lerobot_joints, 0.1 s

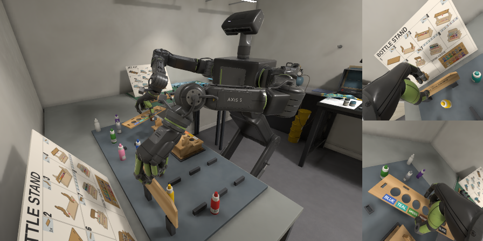R joints 107 31 -113 99 76 -101 134, 512 -217 920, 0 -1 -100, 34 -94 1, 38, tips 15 10 114, 15 82 111, 6 45 64, -10 43 57, -22 42 52. L joints 91 31 -81 54 70 -64 25, 705 260 963, 0 0 -100, -100 0 0, 24, tips 15 -27 124, 23 -66 125, 7 -67 125, -9 -41 66, -21 -39 60. Torso joints 358. Base. Camera 850 588 1283, -53 -74 -42, -81 59 -1
{"right_j1.pos": 107.0, "right_j2.pos": 30.9, "right_j3.pos": -112.9, "right_j4.pos": 98.5, "right_j5.pos": 75.7, "right_j6.pos": -100.6, "right_j7.pos": 134.4, "right_grip.pos": 39, "right_thumb_x.pos": 15.4, "right_thumb_y.pos": 10.5, "right_thumb_z.pos": 113.8, "right_index_x.pos": 15.1, "right_index_y.pos": 81.6, "right_index_z.pos": 111.3, "right_middle_x.pos": 6.0, "right_middle_y.pos": 45.0, "right_middle_z.pos": 63.8, "right_ring_x.pos": -10.3, "right_ring_y.pos": 42.6, "right_ring_z.pos": 56.9, "right_little_x.pos": -22.1, "right_little_y.pos": 41.7, "right_little_z.pos": 51.7, "left_j1.pos": 90.7, "left_j2.pos": 31.5, "left_j3.pos": -81.1, "left_j4.pos": 54.5, "left_j5.pos": 69.9, "left_j6.pos": -63.7, "left_j7.pos": 25.5, "left_grip.pos": 25, "left_thumb_x.pos": 15.1, "left_thumb_y.pos": -27.2, "left_thumb_z.pos": 124.1, "left_index_x.pos": 23.5, "left_index_y.pos": -66.3, "left_index_z.pos": 125.3, "left_middle_x.pos": 6.6, "left_middle_y.pos": -66.5, "left_middle_z.pos": 125.2, "left_ring_x.pos": -9.5, "left_ring_y.pos": -40.7, "left_ring_z.pos": 65.7, "left_little_x.pos": -21.4, "left_little_y.pos": -38.9, "left_little_z.pos": 60.2, "t1.pos": 357.8, "forward.pos": 0.0, "left.pos": 0.0, "turn_left.pos": 0.0}

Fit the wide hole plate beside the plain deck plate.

{"right_j1.pos": 109.4, "right_j2.pos": 31.3, "right_j3.pos": -111.3, "right_j4.pos": 101.9, "right_j5.pos": 74.8, "right_j6.pos": -99.5, "right_j7.pos": 127.8, "right_grip.pos": 24, "right_thumb_x.pos": 16.1, "right_thumb_y.pos": 34.5, "right_thumb_z.pos": 108.6, "right_index_x.pos": 18.2, "right_index_y.pos": 61.3, "right_index_z.pos": 104.5, "right_middle_x.pos": 6.0, "right_middle_y.pos": 44.6, "right_middle_z.pos": 64.4, "right_ring_x.pos": -10.4, "right_ring_y.pos": 42.8, "right_ring_z.pos": 56.7, "right_little_x.pos": -21.6, "right_little_y.pos": 41.8, "right_little_z.pos": 51.9, "left_j1.pos": 90.7, "left_j2.pos": 31.5, "left_j3.pos": -81.2, "left_j4.pos": 54.5, "left_j5.pos": 69.9, "left_j6.pos": -63.6, "left_j7.pos": 25.5, "left_grip.pos": 25, "left_thumb_x.pos": 15.0, "left_thumb_y.pos": -27.1, "left_thumb_z.pos": 124.1, "left_index_x.pos": 23.5, "left_index_y.pos": -66.9, "left_index_z.pos": 125.2, "left_middle_x.pos": 6.6, "left_middle_y.pos": -66.6, "left_middle_z.pos": 125.2, "left_ring_x.pos": -9.5, "left_ring_y.pos": -40.7, "left_ring_z.pos": 65.8, "left_little_x.pos": -21.1, "left_little_y.pos": -38.2, "left_little_z.pos": 59.6, "t1.pos": 357.8, "forward.pos": 0.0, "left.pos": 0.0, "turn_left.pos": 0.0}
